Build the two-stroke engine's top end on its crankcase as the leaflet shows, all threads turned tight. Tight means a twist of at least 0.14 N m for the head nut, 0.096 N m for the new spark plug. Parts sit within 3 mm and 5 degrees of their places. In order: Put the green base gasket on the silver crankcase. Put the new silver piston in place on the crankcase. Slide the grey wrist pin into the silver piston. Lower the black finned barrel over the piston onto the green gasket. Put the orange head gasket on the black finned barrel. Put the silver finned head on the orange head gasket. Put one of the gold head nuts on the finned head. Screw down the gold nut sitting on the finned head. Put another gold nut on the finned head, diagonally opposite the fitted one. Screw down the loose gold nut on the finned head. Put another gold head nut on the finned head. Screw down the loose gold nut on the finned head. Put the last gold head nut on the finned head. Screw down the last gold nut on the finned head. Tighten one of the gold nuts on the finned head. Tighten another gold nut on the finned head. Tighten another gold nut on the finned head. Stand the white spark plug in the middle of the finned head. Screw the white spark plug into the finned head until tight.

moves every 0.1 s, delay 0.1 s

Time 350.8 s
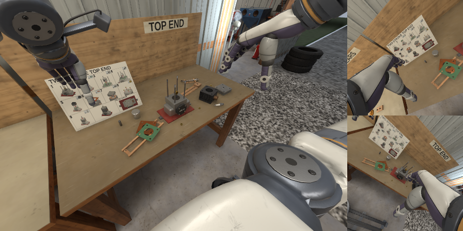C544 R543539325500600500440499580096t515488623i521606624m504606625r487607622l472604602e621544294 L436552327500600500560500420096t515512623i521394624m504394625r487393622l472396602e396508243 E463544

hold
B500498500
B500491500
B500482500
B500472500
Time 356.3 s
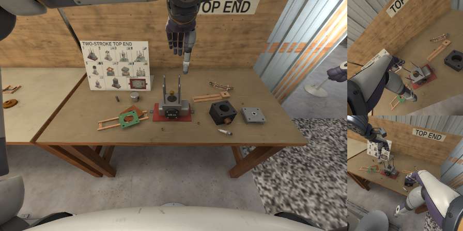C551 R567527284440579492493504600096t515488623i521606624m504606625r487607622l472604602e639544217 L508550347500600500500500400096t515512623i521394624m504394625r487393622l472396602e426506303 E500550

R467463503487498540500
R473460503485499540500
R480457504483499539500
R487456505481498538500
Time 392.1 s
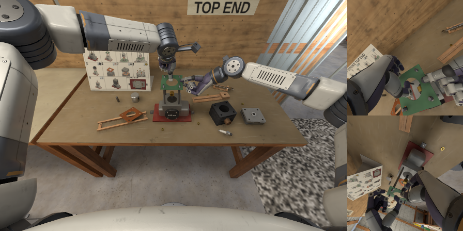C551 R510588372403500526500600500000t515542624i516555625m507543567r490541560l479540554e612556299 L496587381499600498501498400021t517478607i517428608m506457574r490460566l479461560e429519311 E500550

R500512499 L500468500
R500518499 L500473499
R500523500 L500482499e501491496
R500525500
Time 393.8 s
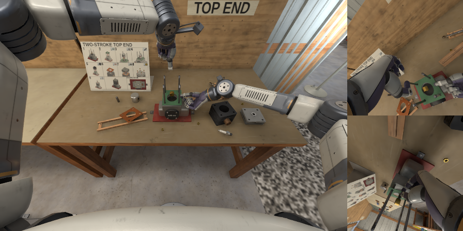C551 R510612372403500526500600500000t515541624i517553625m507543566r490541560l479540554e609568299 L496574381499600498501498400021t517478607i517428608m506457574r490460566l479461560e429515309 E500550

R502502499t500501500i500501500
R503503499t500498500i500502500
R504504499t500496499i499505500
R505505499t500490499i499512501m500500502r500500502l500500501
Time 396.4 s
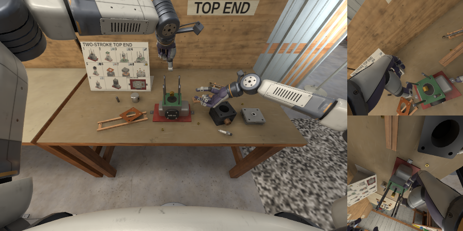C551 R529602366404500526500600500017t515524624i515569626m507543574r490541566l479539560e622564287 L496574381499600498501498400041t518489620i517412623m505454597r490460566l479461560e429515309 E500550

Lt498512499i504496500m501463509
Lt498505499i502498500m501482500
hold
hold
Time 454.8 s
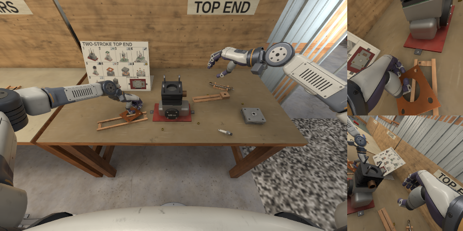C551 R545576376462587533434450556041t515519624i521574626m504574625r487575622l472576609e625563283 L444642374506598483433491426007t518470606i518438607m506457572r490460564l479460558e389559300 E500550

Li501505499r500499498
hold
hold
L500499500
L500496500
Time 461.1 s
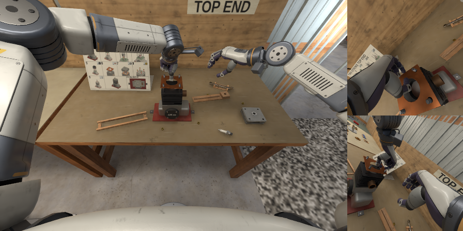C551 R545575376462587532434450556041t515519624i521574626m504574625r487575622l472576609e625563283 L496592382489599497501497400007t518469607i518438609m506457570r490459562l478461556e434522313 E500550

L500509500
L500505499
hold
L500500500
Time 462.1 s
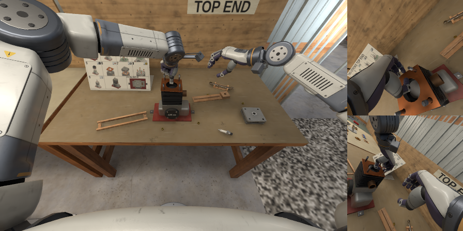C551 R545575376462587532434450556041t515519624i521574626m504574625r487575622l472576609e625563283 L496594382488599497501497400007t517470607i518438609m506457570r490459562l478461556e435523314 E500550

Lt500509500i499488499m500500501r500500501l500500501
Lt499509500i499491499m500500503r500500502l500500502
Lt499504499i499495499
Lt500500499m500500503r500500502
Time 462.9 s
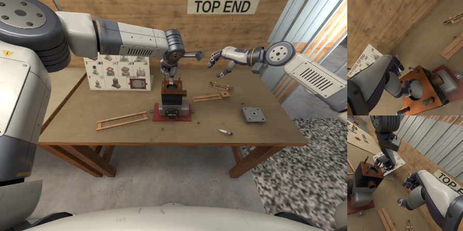C551 R545575376462587532434450556041t515519624i521574626m504574625r487575622l472576609e625563283 L496591382488599497501497400020t517478606i517429608m506457574r490459565l479461559e434522313 E500550

L500475500e501487495
L500468500e501484494
L500469500
L500477500
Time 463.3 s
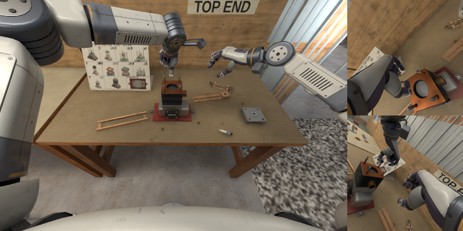C551 R545576376462587532434450556041t515519624i521574626m504574625r487575622l472576609e625563283 L496580382488599497501497400020t517478606i517429608m506457574r490460566l479461559e434517311 E500550

L500487500
hold
hold
hold
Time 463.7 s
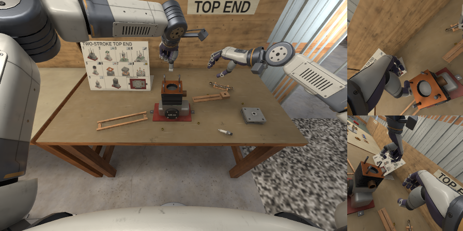C551 R545576376462587532434450556041t515519624i521574626m504574625r487575622l472576609e625563283 L496577382488599497501497400020t517478606i517429608m506457574r490460566l479461559e434516311 E500550

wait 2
Rt500499500i500501500
Rt500493501i500509501m500505501r500494498l500499500
Rt500482501i501517501m501516501r501478487l503485496
Rt500475500i502526499m502526501r502467467l506467481
Rt500476497i502522497m502526499r503472453l506464460
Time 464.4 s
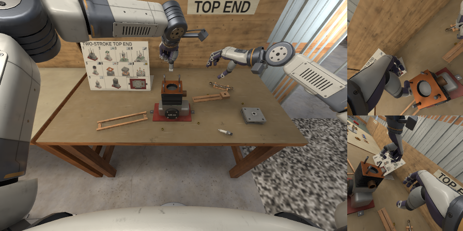C551 R545576376462587532434450556073t515502626i522592627m505589627r488552607l474559604e625563283 L496577382488599497501497400020t517478606i517429608m506457574r490460566l479461559e434516311 E500550

Rt500485497r502488461l504480460
Rr501498478l501495473
Ri500502500
hold
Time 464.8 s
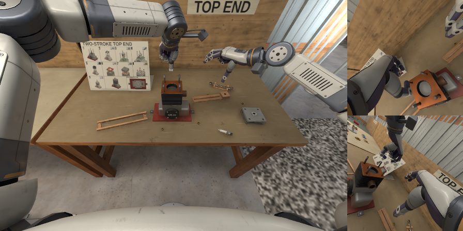C551 R545576376462587532434450556096t515488623i524606624m506606625r490540567l479538563e625563283 L496577382488599497501497400020t517478606i517429608m506457574r490460566l479461559e434516311 E500550

Rr500501499l501500498
hold
Rl500500498
R503502500500501500500 L500500500501501500500
R508506498499503499500 L500500499502504500500
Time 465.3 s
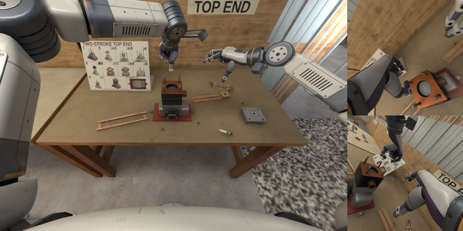C551 R545576376462587533434450556096t515488623i523606624m506606625r490541566l479538561e625563282 L496577382488599498501498400020t517478606i517429608m506457574r490460566l479461559e434516311 E500550

R518513496497507497500l500501499 L493500498505508498500
R530521493495512495500 L481499497508514496500
R539529491493516494500 L466499495510519494500e441500484
R545534489491519494500 L454499493512523493500
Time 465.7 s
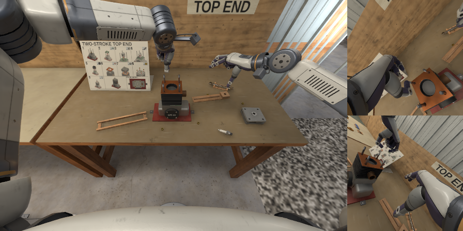C551 R554583374470590532439456566096t515488623i523606624m506606625r490541566l479539560e628562278 L491577382492599507486506401020t517478606i517429608m506457574r490460566l479461559e425516309 E500550

R549537489490520494500e514493473 L447499492513525492500
R551537489490520494500 L445499492513526491500
R547534490491518495500 L451500493511523491500
R540530492492516496500 L459500495509519492500
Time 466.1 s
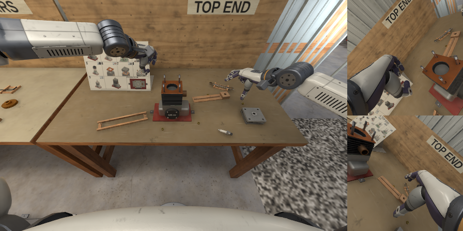C551 R576598370486596526458470586096t515488623i523606624m506606625r490541566l479539560e634560267 L471576379509596525455527415020t517478606i517429608m506457574r490460566l479461559e395522297 E500550

R535525494493513497500 L467500496507517493500
R533523494493512497500 L471500497507516493500
R537527493492514497500 L471501498506515493500e474541481
R539529493492516497500 L471501499506515493500e478550484
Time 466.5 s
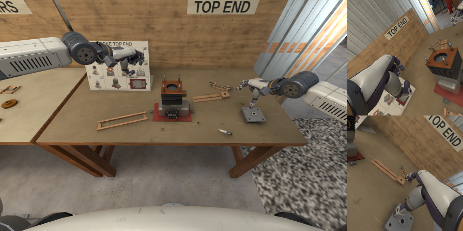C551 R592610366495599516477483596096t515488623i523606624m506606625r490541566l479539560e636560261 L457576378527591532439542433020t517478606i517429608m506457574r490460566l479461559e375537284 E500550

R541530493491516498500 L476501499505513494500e486542489
R542530493491516499500 L483500499504510495500
R534524494492513499500 L492499499502506497500
R523517495495509499500
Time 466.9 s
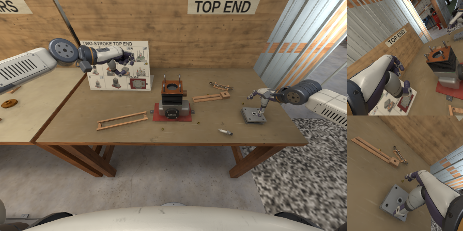C551 R609622363499600505499495600096t515488623i523606624m506606625r490541566l479539560e637561259 L449575377538587532434550444020t517478606i517429608m506457574r490460566l479461559e372549280 E500550

R511508498498505499500
R504503499
hold
hold
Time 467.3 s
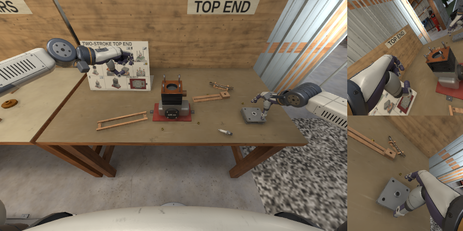C551 R612624362500600503503497600096t515488623i523606624m506606625r490541566l479539560e637562259 L449575377539587532433550445020t517478606i517429608m506457574r490460566l479461559e372550280 E500550

hold
R500508500
R499516501
R499523500
R500522501
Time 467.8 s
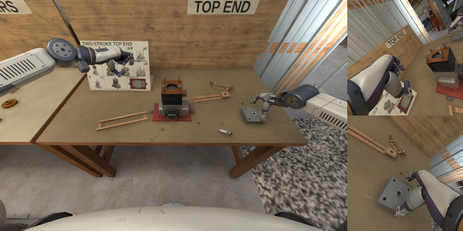C551 R612628363500600503503497600096t515488623i523606624m506606625r490541566l479539560e636563260 L449575377538587532433550445020t517478606i517429608m506457574r490460566l479461559e372550280 E500550

R500520500
R500515500
R500509499
hold
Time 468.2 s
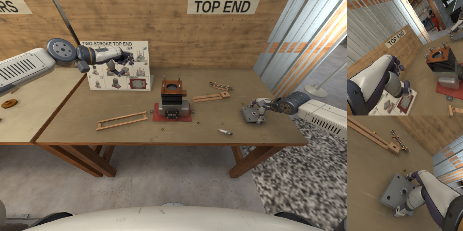C551 R612635363500600503503497600096t515487623i523606624m506606625r490541566l479539560e636565261 L449575377538587532433550445020t517478606i517429608m506457574r490460566l479461559e372550280 E500550

hold
Rt501501500
hold
hold
hold
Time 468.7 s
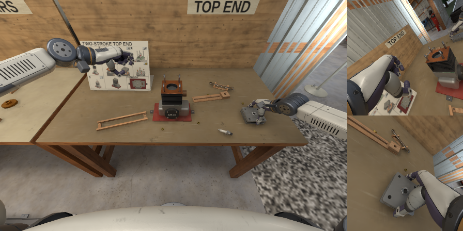C551 R612635363500600503503497600096t515488623i523607624m506606625r490541566l479539560e636565261 L449575377538587532433550445020t517478606i517429608m506457574r490460566l479461559e372550280 E500550

Ri501498500
hold
hold
Ri500499501
Ri500497501
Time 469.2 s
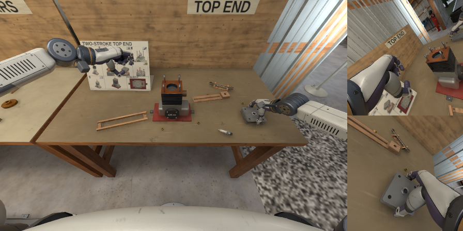C551 R612636362500600503503497600096t516488623i524606624m506606625r490541566l479539560e636565261 L449575377538587532433550445020t517478606i517429608m506457574r490460566l479461559e372550280 E500550

Rt499500500i500499501
hold
hold
Ri499498500
R500500500t500502501i499498500m501498500
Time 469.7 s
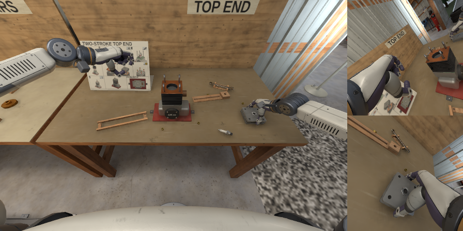C551 R612635363500600503503497600096t515487623i524606624m506606625r490541566l479539560e636565261 L449575377538587532433550445020t517478606i517429608m506457574r490460566l479461559e372550280 E500550

Rt500511502i499500500m501495500
Rt500509502i500501500m500495500
Rt500504501m500495500
Rt500510502i500488503m500494501r500500499l500500499
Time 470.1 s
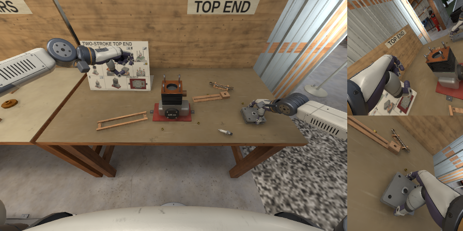C551 R612636363500600503503497600096t515490623i524607624m506604625r490541566l479539560e636565261 L449575377538587532433550445020t517478606i517429608m506457574r490460566l479461559e372550280 E500550

Rt501525503i499481504m500487501r500500497l500500497
Rt501541502i499476504m500481500
Rt502543501m500481500r500500497l501500497
Rr500500497l501501498
Rm499481500l501501498
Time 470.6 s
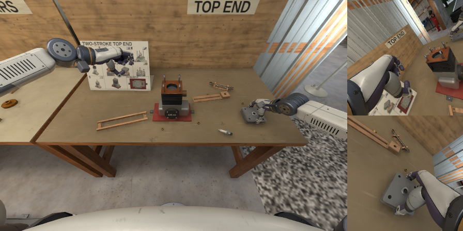C551 R612635363500600503503497600096t515492624i524603625m507602625r490541563l479539557e636565261 L449575377538587532433550445020t517478606i517429608m506457574r490460566l479461559e372550280 E500550

Rm499480500r500500497l500500498
Rl500500498
R500499500r500500497l500500498
R500496500
R500490500t501541501r499501498l500501498
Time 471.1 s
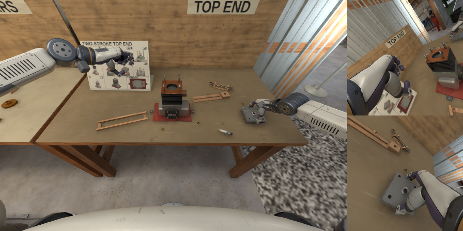C551 R612635362500600503503497600096t515492624i524604625m506602625r491541559l479540553e636565261 L449575377538587532433550445020t517478606i517429608m506457574r490460566l479461559e372550280 E500550

R500480501
R497470501
R489463500m500480500r500501499l500501499e502487499
R480459501e500489504
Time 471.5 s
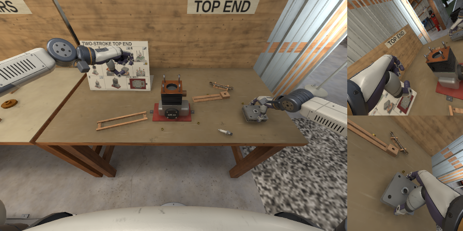C551 R611628363500600503503497600096t515492624i524603625m506602625r490541557l478541552e636562260 L449575377538587532433550445020t517478606i517429608m506457574r490460566l479461559e371550280 E500550

R471456503
R464454503r500501499
R461453503
R460453503500499500500
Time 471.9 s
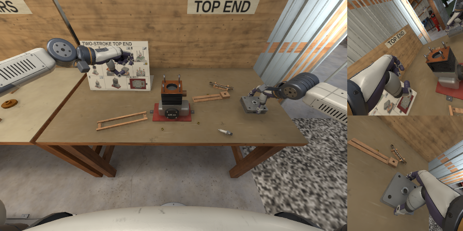C551 R599610363500600503503497600096t515492624i524603625m507602625r490542556l478542551e635560264 L449575377538587532433550445020t517478606i517429608m506457574r490460566l479461559e371550280 E500550

R460454503
R459456504
R456461504e485490531
R451465504e482488534
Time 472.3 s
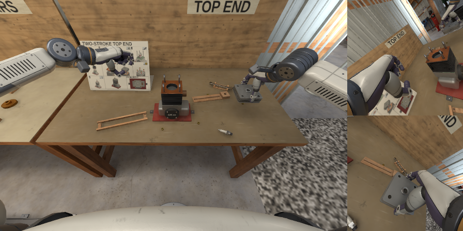C551 R584594365500600503502497600096t515492624i524603625m507602625r490543556l478542551e632558272 L449575377538587532433550445020t517478606i517429608m506457574r490460566l479461559e371550280 E500550

R447472504
R444477504500499500500
R443482504
R442486504
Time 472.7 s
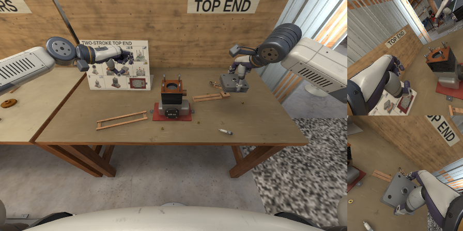C551 R560581367500600503502497600096t515492624i524603625m507602625r490543556l478542551e620553290 L449575377538587532433550445020t517478606i517429608m506457574r490460566l479461559e372549280 E500550

R442487505
R443488505e463490533
R442487504500499500500e460488531
R442487504e457488529
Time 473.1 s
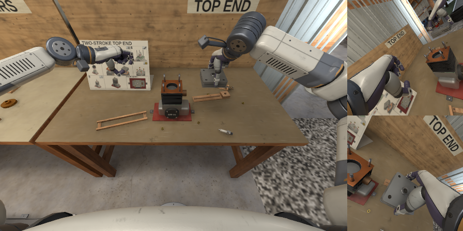C551 R539578368500600503502497600096t515492624i524603625m507602625r490543556l478542551e609551301 L449575377538587532433550444020t517478606i517429608m506457574r490460566l479461559e372549280 E500550

R441488504e454491527
R443487504e451489524
R443488504e451489520
R448489504e452489516
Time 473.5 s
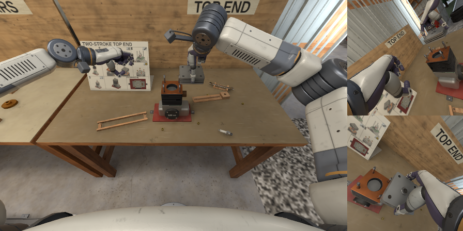C551 R513573370500600502501498600096t515492624i524603625m507602625r490543556l478542551e585546314 L449576377538587532433550444020t517478606i517429608m506457574r490460566l479461559e372550280 E500550

R459494503e464492510
R473501501
R488507500
R497509499
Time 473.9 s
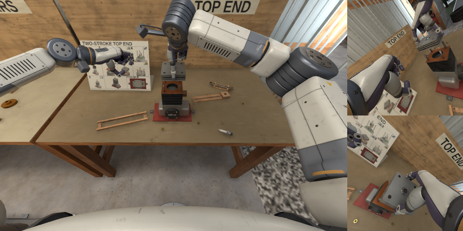C551 R498572372501600502501498600096t515492624i524603625m507602625r490543556l478542551e574545317 L450576377539587532433550445020t517478606i517429608m506457574r490460566l479461559e372550280 E500550

R501506499
R501501500
hold
hold
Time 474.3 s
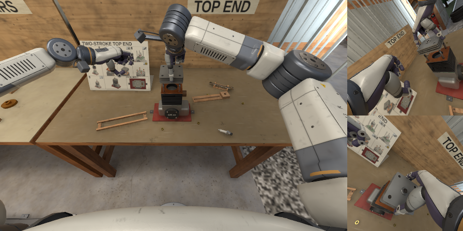C551 R497575372500600503501497600096t515492624i524603625m507602625r490543556l478542551e574546317 L449575377538587532433550445020t517478606i517429608m506457574r490460566l479461559e371550280 E500550

Rt503541501
hold
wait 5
R500497499
hold
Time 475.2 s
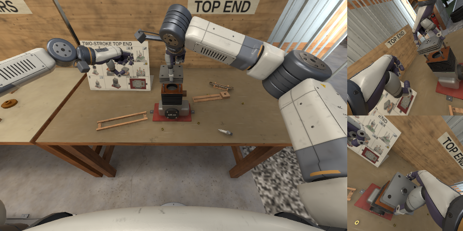C551 R497575372500600503501497600096t516492624i524603625m507602625r490543556l478542551e574546317 L449576377538587532433550445020t517478606i517429608m506457574r490460566l479461559e372550280 E500550

hold
hold
R500502498500499500500t501541501
R501506498
R501507498
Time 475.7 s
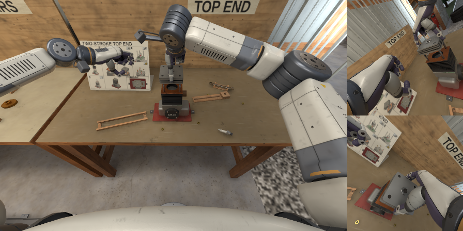C551 R497576371500600502500498600096t516492624i524603625m507602625r490543556l478542551e574547317 L449576377539587532433550445020t517478606i517429608m506457574r490460566l479461559e372550280 E500550

R501505499
R500503499
R500503499
hold
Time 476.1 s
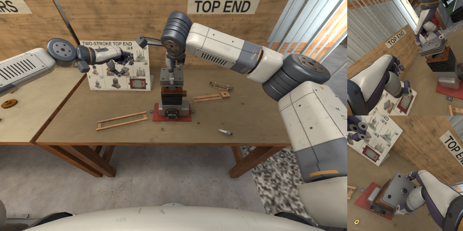C551 R497579371500600503500497600096t516492624i524603625m507602625r490543556l478542551e575548317 L449576377538587532433550445020t517478606i517429608m506457574r490460566l479461559e372550280 E500550

hold
hold
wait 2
R500505499
R500512499
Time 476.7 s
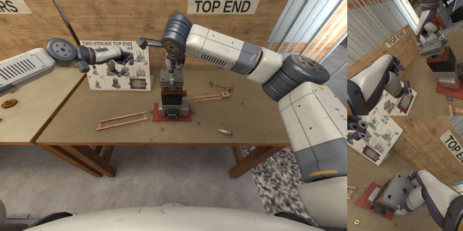C551 R497580371500600503500497600096t516492624i524604625m507602625r490543556l478542551e575549317 L449576377538587532433550445020t517478606i517429608m506457574r490460566l479461559e372550280 E500550

R500517499
R500517499t500541501
R500513499
R500508499
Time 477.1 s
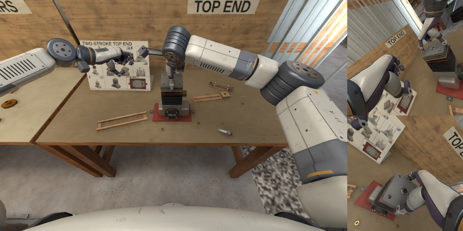C551 R497587371500600502500498600096t515492624i524604625m507602625r490543556l478542551e575553317 L449576377538587532433550445020t517478606i517429608m506457574r490460566l479461559e372550280 E500550

R500502499
hold
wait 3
R500499499t500521503i499489503m500490501
Rt499500500i500499500m500500501
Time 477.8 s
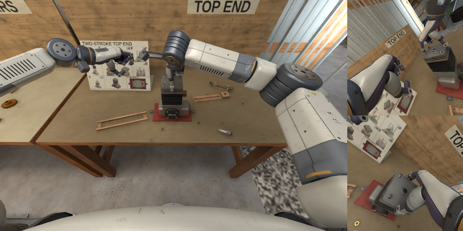C551 R497588371500600502500498600096t515492624i524604625m507603625r490543556l478542551e576554317 L449576377538587532433550445020t517478606i517429608m506457574r490460566l479461559e372550280 E500550

Rt500498500i500502500m500502500
Rt500496499i500503499m500502500
R500500499
Rm500501500
hold
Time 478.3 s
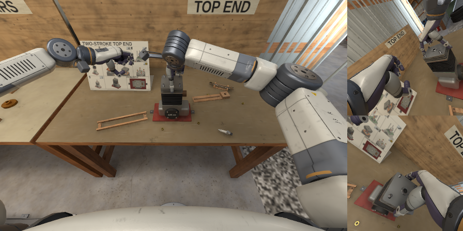C551 R497588371500600503500497600096t515488623i524608623m507606626r490543556l478542551e576554317 L449575377538587532433550445020t517478606i517429608m506457574r490460566l479461559e372550280 E500550

hold
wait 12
R500497500
R500492500
R500483500t500509502i500489502m500495500r500498510l501497509
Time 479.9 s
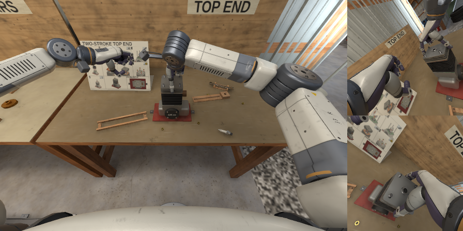C551 R497587371500600503500497600096t515487623i524608623m507606626r490543556l478542551e576553317 L449575377538587532433550445020t517478606i517429608m506457574r490460566l479461559e372550280 E500550

R500474500e498484500
R500470500t500508501e497479500
R500474500m500496499l500500502e497484500
R499483500i500499500m500496500
